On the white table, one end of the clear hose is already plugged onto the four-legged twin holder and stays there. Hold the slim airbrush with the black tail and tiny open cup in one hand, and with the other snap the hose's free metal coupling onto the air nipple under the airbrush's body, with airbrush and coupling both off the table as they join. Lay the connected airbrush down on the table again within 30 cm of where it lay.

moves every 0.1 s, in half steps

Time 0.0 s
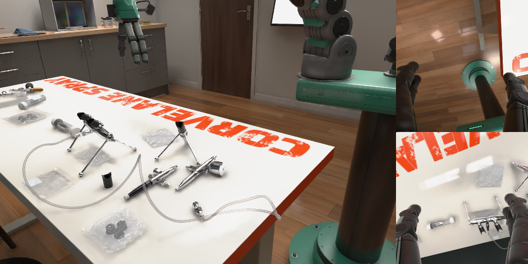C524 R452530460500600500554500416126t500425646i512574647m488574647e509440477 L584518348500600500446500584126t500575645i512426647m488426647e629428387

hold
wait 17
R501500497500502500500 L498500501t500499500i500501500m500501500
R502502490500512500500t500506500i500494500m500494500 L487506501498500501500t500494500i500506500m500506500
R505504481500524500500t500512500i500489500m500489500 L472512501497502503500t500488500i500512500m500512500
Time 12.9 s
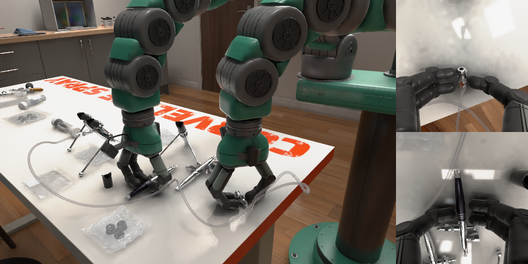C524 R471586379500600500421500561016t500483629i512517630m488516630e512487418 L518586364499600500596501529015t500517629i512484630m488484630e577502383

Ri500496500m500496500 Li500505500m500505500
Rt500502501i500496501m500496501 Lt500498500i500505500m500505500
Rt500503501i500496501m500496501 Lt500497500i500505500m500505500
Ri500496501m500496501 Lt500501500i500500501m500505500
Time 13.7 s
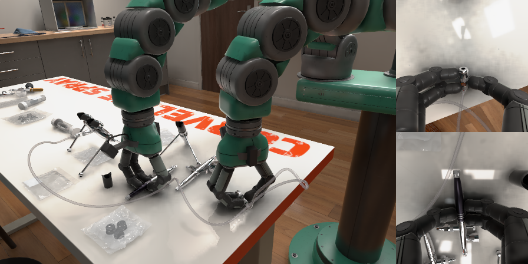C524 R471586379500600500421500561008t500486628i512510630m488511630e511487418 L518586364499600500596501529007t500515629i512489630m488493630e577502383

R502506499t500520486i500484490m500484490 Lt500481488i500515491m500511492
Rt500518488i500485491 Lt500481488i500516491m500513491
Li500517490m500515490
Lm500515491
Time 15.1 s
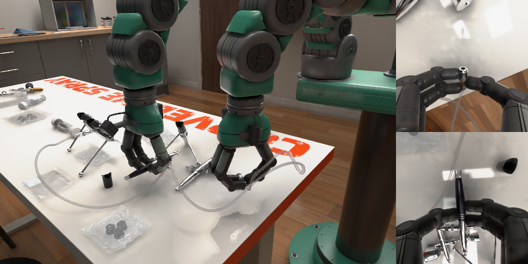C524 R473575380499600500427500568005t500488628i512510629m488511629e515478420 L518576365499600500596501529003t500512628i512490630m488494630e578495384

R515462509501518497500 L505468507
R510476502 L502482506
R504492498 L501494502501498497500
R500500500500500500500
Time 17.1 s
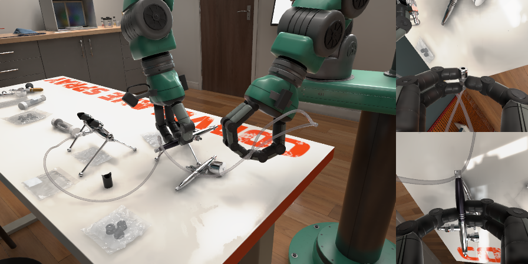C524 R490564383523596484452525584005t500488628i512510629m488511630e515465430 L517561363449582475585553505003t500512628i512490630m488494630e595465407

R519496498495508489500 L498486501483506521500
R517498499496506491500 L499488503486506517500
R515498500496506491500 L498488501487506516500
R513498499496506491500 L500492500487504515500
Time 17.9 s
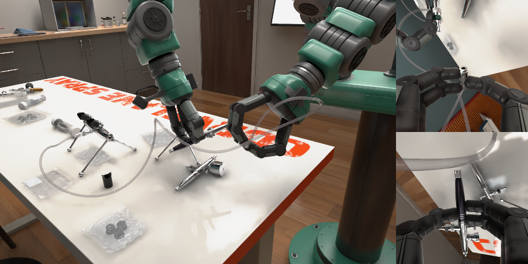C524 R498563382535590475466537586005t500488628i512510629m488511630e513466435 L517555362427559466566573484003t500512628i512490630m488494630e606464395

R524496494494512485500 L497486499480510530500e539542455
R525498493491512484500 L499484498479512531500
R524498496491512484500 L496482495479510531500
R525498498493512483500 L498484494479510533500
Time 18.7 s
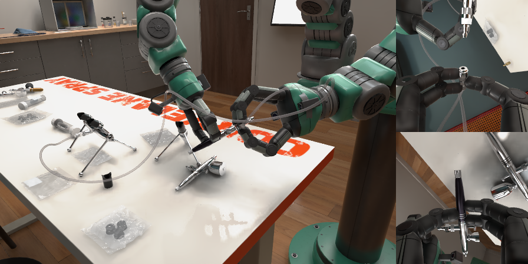C524 R507562379547579460488551585005t500488628i512510629m488511630e511468442 L515545361405510470524585453003t500512628i512490630m488494630e614484380

L496504511485508522500
L495512524489506516500
L493518529
L495518524497500503500
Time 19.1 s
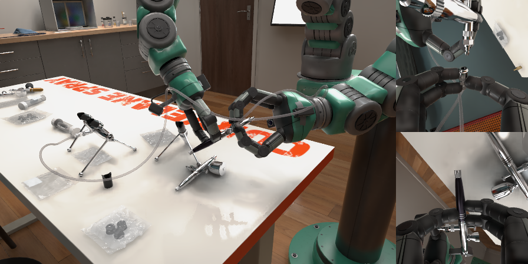C524 R507562379547579460488551585005t500488628i512510629m488511630e511468442 L513547366404499473514584448003t500512628i512490630m488494630e610491381

L496514517
hold
hold
hold
hold
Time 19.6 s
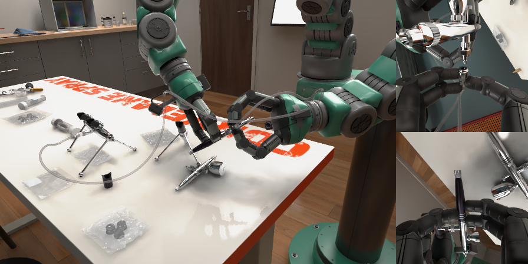C524 R507562379547579460487551585005t500488628i512510629m488511630e511468442 L513549368404499473514584447003t500512628i512490630m488494630e609493382

L496504500497502499500
L494506501495502498500
L496504502
L499502503t500484490i500517489
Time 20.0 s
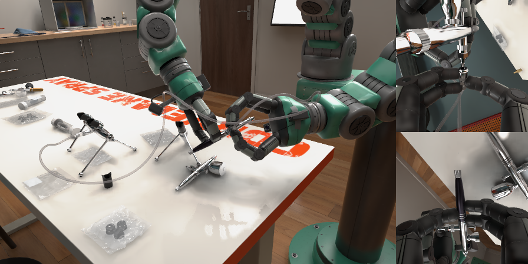C524 R507562379547579460487551585005t500488628i512510629m488511630e511468442 L512550368404499473514582445003t500512628i512490630m488494630e608494383

L500502504
hold
L503500501
L503498501
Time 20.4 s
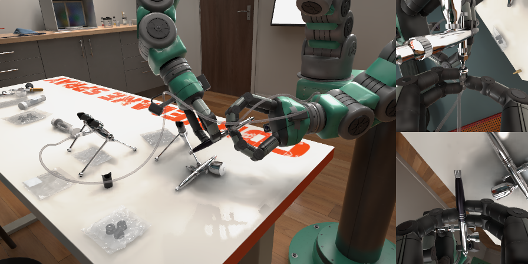C524 R507562379547579460488551585005t500488628i512510629m488511630e511468442 L512550369404499473514582445003t500512628i512490630m488494630e608494383

L503498501
L501500502
L501500502e507502495
L502500504
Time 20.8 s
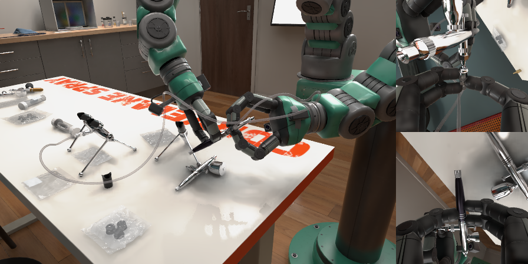C524 R507562379547579460488551585005t500488628i512510629m488511630e511468442 L513550369404499473514582445003t500512628i512490630m488494630e608494383

L500502504
hold
hold
hold
L499500498
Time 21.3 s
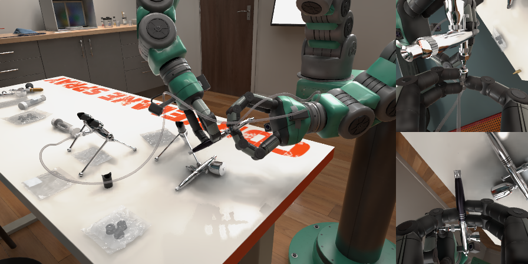C524 R507562379547579460487551585005t500488628i512510629m488511630e511468442 L513550369404499473514582445003t500512628i512490630m488494630e608494383

L498500496
hold
L499500498
hold
L498500501
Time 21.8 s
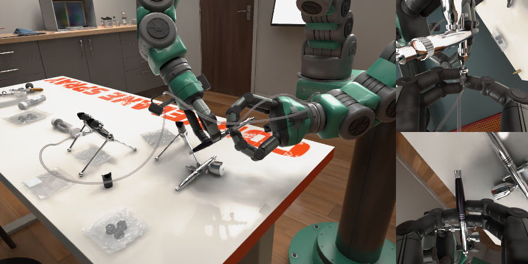C524 R507562379547579460487551585005t500488628i512510629m488511630e511468442 L512550369404499473514582445003t500512628i512490630m488494630e608495382

L499502503
L500502504
hold
hold
hold
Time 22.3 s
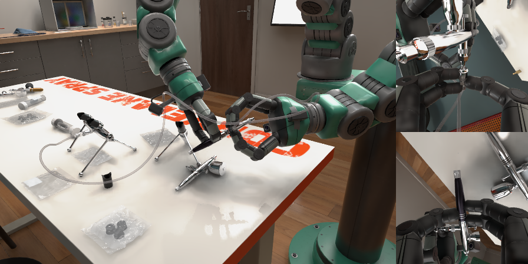C524 R507562379547579460487551585005t500488628i512510629m488511630e511468442 L512550369404499473514582445003t500512628i512490630m488494630e608495383

Ri500484491m500483490 L502502504497494503500
L503502507493488505500
L504504509493488505500
R500498500500502500500 L501504508495492504500
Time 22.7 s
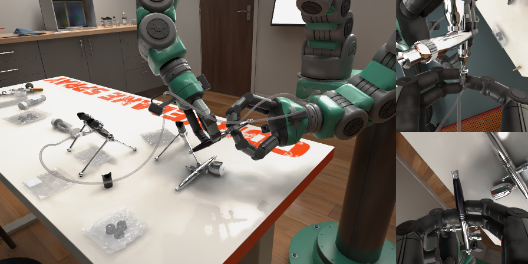C524 R507562379547579460487551585005t500488628i512510630m488512630e510468442 L513550370406495467515581444003t500512628i512490630m488494630e606497386

L500504509497494503500
R501498497 L500504509497496503500
R503498497 L500506509496496502500
Rm500480488 L498506510498496501500
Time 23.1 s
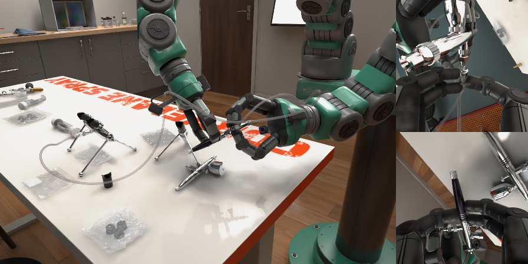C524 R507562380546579460488551585005t500489628i512510630m488513631e510468443 L513551371407492464516580442003t500512628i512490630m488494630e605499388

hold
hold
hold
L500506509498498501500
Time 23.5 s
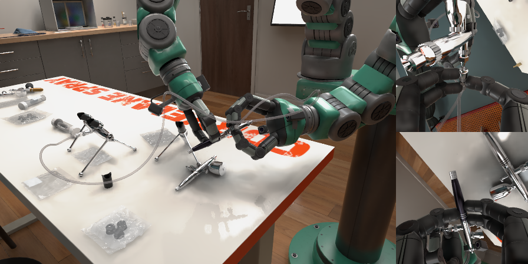C524 R507562380546579460487551585005t500489628i512510630m488513631e510468443 L513551371407492463516580442003t500512628i512490630m488494630e604499389

L498508512497496503500
L498508512497494503500
L497508514496494502500
Rt500516489m500479486 L498510516496496502500
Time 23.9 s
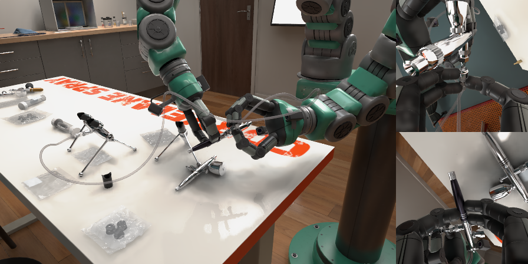C524 R507562380546579460487551585006t500490628i512510630m488514631e510468443 L514551372409489460517579441003t500512628i512490630m488494630e603501391

L498512516497496503500
L496512517497494503500
Rt500516488m500479489 L497510519496494502500t500482487i500516490m500514490
L497510519496494502500
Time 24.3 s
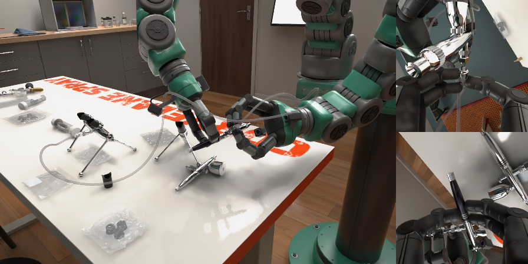C524 R507562380546579460487551585006t500490628i512511630m488516632e510469443 L514551373411486456518577439003t500512628i512490630m488494630e601503394

L497512519497496503500
L496512517499498503500
hold
hold
hold
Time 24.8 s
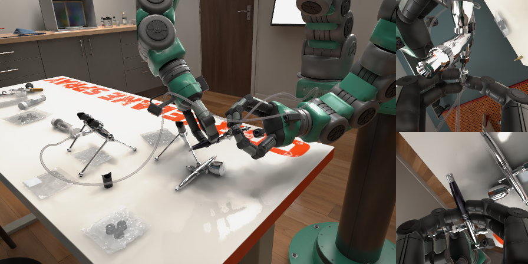C524 R506562380546579460487551585006t500491628i512511630m488517633e510469443 L514552374412485455518577439003t500512628i512490630m488494630e600505396

L494506507504504498500
L494504501505508496500
L493500494507512495500
L493498490508514494500
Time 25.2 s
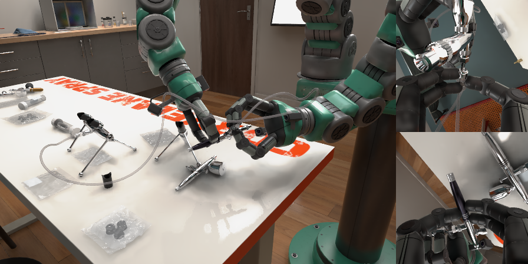C524 R507562380547579459487551585006t500491628i512511630m488516633e510469443 L514551373409488460516579440003t500512628i512490630m488493630e602502392

L494496485509514492500
L495496485509516492500
L497494484508514494500
L501496487505508496500
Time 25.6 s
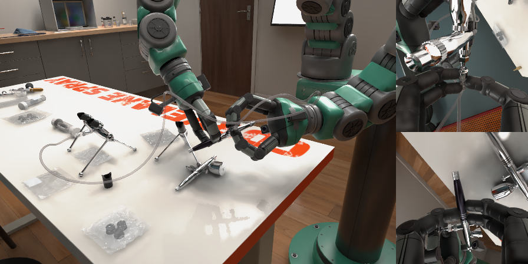C524 R507562379547579460488551585005t500490629i512511631m488513632e511468443 L513550370405496469514582444003t500512628i512490630m488494630e606496385

Rt500516487m500482489 L500496491503504497500
L501498497501502497500
hold
L500500500
